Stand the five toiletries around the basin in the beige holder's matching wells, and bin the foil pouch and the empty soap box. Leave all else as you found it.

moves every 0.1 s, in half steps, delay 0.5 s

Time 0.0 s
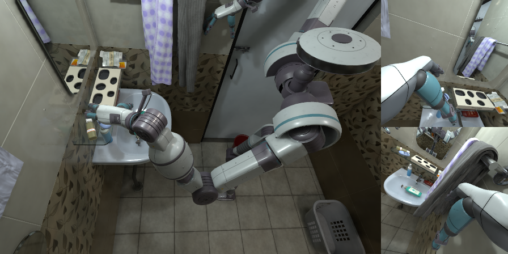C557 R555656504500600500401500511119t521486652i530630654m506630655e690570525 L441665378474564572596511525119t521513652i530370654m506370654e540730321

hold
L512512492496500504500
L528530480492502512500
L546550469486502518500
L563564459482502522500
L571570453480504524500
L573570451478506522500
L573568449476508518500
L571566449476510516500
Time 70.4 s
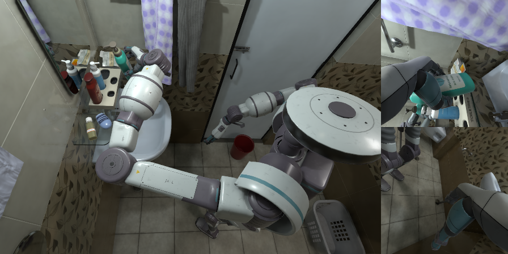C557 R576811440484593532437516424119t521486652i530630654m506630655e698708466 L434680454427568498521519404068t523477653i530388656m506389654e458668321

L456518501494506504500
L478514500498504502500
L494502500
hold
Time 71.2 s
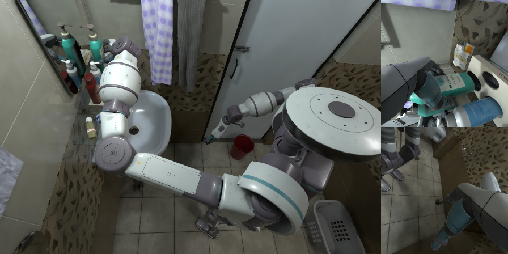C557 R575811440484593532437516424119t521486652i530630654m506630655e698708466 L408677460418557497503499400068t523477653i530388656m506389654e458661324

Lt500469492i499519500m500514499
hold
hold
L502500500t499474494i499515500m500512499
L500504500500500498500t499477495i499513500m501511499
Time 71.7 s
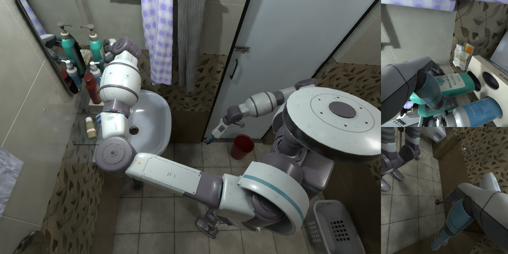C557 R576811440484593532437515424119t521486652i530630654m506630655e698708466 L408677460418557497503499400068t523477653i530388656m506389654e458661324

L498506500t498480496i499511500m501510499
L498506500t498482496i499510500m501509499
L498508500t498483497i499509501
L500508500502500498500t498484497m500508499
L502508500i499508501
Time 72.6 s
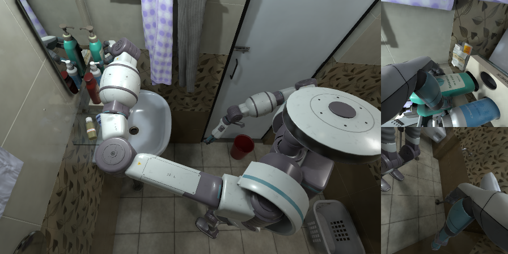C557 R576811440484593532437515424119t521486652i530630654m506630655e698708466 L407680460419558497503499400069t522478653i530388655m506389654e458662324

L500508498
L500506498
L502506500
L502508500
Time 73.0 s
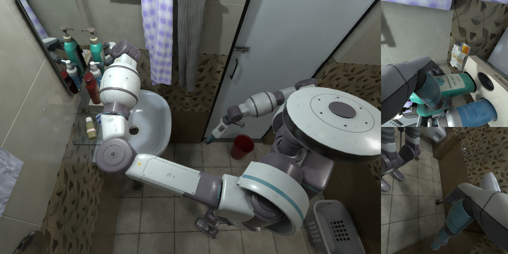C557 R576811440484593532437515424119t521486652i530630654m506630655e698708466 L407682460419559497503500400069t522478653i530388655m506389654e458664324

L502508500
L502508498
L502508498
L500508498
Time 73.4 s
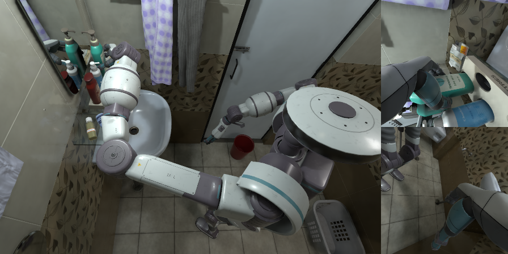C557 R576811440484593532437515424119t521486652i530630654m506630655e698708466 L407684460419559497503500400069t522478653i530388655m506389654e458665324

L500508500
L502504500
L502502500
hold
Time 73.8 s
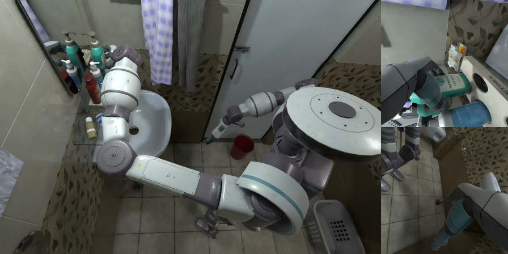C557 R576811440484593532437515424119t521486652i530630654m506630655e698708466 L407687460419559497503500400069t522478653i530388655m506389654e458666324

hold
hold
L500498500
hold
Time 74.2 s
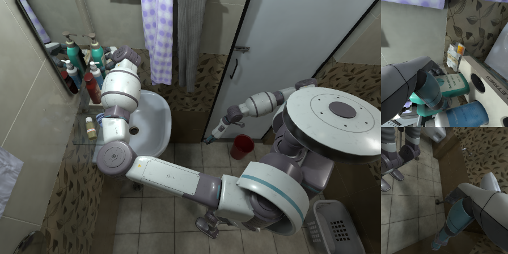C557 R576811440484593532437515424119t521486652i530630654m506630655e698708466 L407688460419558497503500400069t521478653i530388655m506389654e458667324

Lt501485498i499506501m501507500
hold
L500500500t501491499i500504500m500504500
Lt500499500i500501500m500501500
Lt499501500i501500500m500500499
Li500499500m500499500
Lt499500500i500499500m500499500
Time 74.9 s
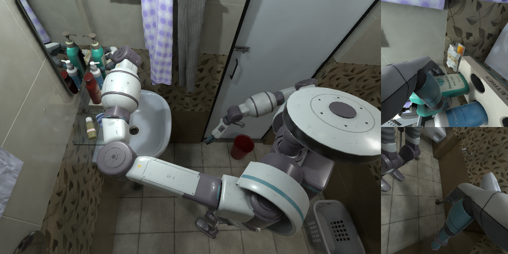C557 R576812440484593532437515424119t521486652i530630654m506630655e698708466 L407688460419559497503500400070t521478653i530388655m506389654e458667324

Lt500501500i500498500m500498500
Lt500503500i500496500m500496500
Lt500503500i500497500m500497500
Lt500503500i500499500m500499500
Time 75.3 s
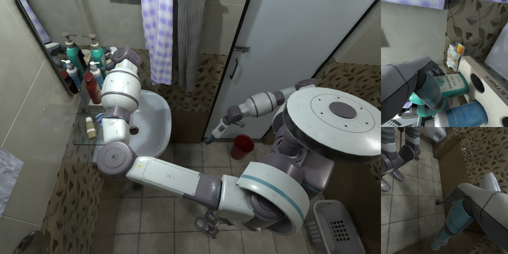C557 R576811440484593532437515424119t521486652i530630654m506630655e698708466 L407688460419559497503500400072t521481653i530387655m506388654e458667323

Lt500506500m500502500
L500500500t500509500m500503500
L502500500t501509500i500501500m500503501
Lt501507499i500502499m500503500
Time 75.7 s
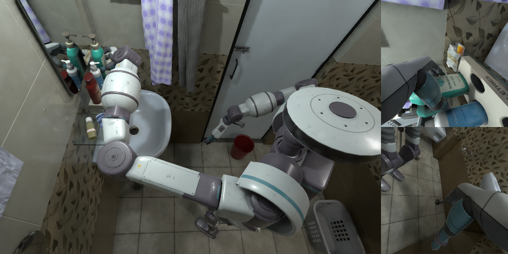C557 R576811440484593532437515424119t521486652i530630654m506630655e698708466 L407688460419559497503500400079t521483653i530383655m506385654e458667324

L504498500i500503499
L510494500t500503500m500502500
L522482500t500501500i500502500
L538472501t500499500i500502500
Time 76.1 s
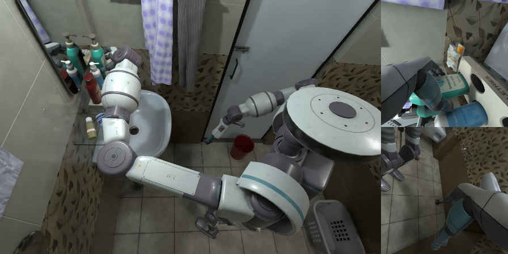C557 R576811440484593532437515424119t521486652i530630654m506630655e698708466 L407688460419559497503500400085t521491653i530384655m506387654e458667324

L554460501t500498500i500503500m500502500
L560458501t500498500i500503500
L552462501t500500501
L536474502t500501500
